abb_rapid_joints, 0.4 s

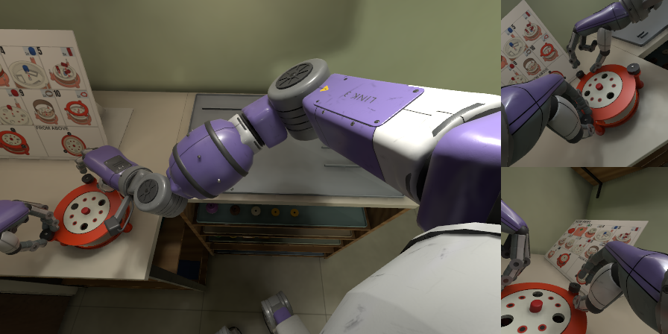R joints 84 13 -109 92 -28 -56 129, 511 150 75, 44 51 -74, 81 14 57, 31, tips 15 24 124, 24 70 126, 7 70 125, -10 40 66. L joints 115 74 -128 113 63 -21 17, 434 266 66, 1 -1 -100, -81 59 -2, 15, tips 16 -32 124, 24 -61 125, 6 -62 125, -10 -43 56. Torso joints 463. Base. Head -29 60. Camera 129 -33 534, 44 -25 -86, -49 -87 0
T_ROB_R: MoveAbsJ [84.0,13.5,-109.3,92.3,-28.1,-56.4,128.7], vmax, fine, tool0;
T_ROB_R: g_MoveTo 30.5;
T_ROB_R: Set_thumb [15.1,24.4,123.8];
T_ROB_R: Set_index [23.9,70.1,125.8];
T_ROB_R: Set_middle [6.6,69.8,125.2];
T_ROB_R: Set_ring [-10.1,40.1,66.0];
T_ROB_L: MoveAbsJ [115.4,74.0,-128.1,113.3,63.4,-20.6,17.3], vmax, fine, tool0;
T_ROB_L: g_MoveTo 15.0;
T_ROB_L: Set_thumb [15.7,-31.5,123.7];
T_ROB_L: Set_index [23.8,-61.4,125.1];
T_ROB_L: Set_middle [6.2,-61.6,125.1];
T_ROB_L: Set_ring [-10.0,-42.9,55.7];
Set_torso [463.3];
Set_base [0.0,0.0,0.0];
Set_head [-29.2,59.6];

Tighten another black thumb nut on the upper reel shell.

T_ROB_R: MoveAbsJ [83.7,13.3,-109.5,91.5,-28.4,-56.1,129.0], vmax, fine, tool0;
T_ROB_R: g_MoveTo 44.9;
T_ROB_R: Set_thumb [10.1,9.9,125.4];
T_ROB_R: Set_index [24.5,69.5,126.0];
T_ROB_R: Set_ring [-10.0,40.1,66.1];
T_ROB_L: MoveAbsJ [113.0,71.6,-123.9,104.3,112.9,-25.3,-46.2], vmax, fine, tool0;
T_ROB_L: g_MoveTo 0.0;
T_ROB_L: Set_thumb [15.8,-43.9,119.8];
T_ROB_L: Set_index [22.8,-56.0,123.6];
T_ROB_L: Set_middle [6.0,-55.4,122.8];
T_ROB_L: Set_ring [-10.0,-42.8,55.9];
Set_torso [462.4];
Set_base [0.0,0.1,0.0];
Set_head [-29.3,59.6];
